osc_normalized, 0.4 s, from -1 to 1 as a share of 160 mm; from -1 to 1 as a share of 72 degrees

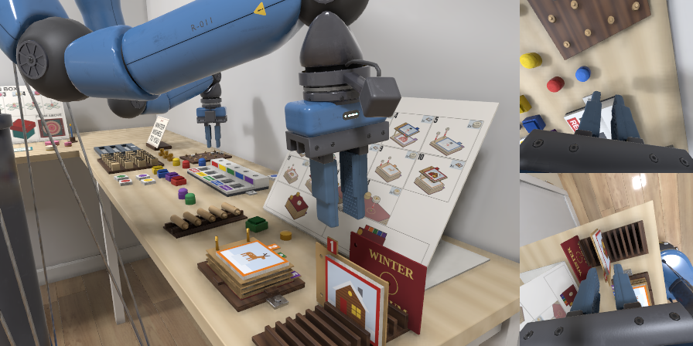R 647 -268 167, 8 7 -99, -83 -55 -10, 24. L 250 549 80, 1 -1 -100, 99 15 1, 19. Base. Camera 632 -674 317, -18 95 -26, 98 18 -2

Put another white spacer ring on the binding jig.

[0.000, 0.000, 0.000, 0.000, 0.000, 0.000, 0.50, -0.244, 0.641, -0.063, -0.002, 0.000, -0.069, 0.59, 0.000, 0.000, 0.000]
